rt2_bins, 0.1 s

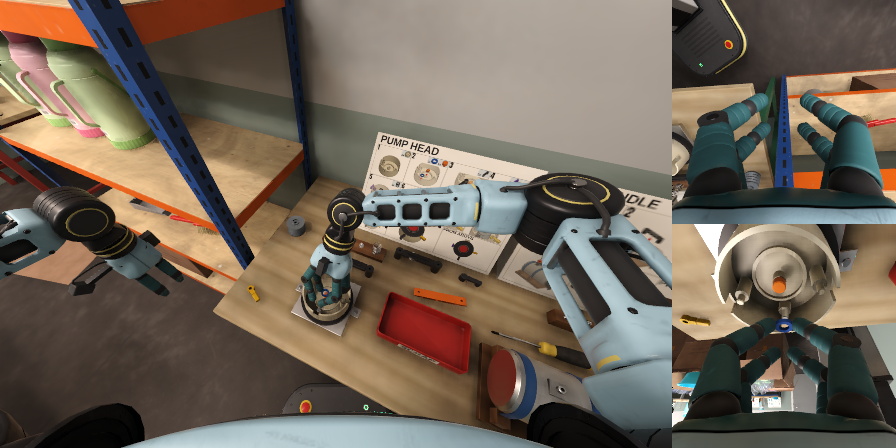R 334 32 95, -38 25 -89, -55 -84 0, 15, tips 19 -15 131, 19 16 131, -19 11 130, -19 -11 130. L 357 387 126, 0 0 -100, 49 87 0, 32, tips 19 24 131, 19 -24 131, -19 -24 131, -19 24 131. Base. Camera 130 2 597, 64 0 -77, 0 -100 0

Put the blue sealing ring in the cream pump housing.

0 125 130 124 128 128 133 255 128 128 128 128 128 128 128 128 128 128 128 128 128 128 128 128 128 128 182 128 128 128 128 128 128 128 128 128 128 128 128 128 128 128
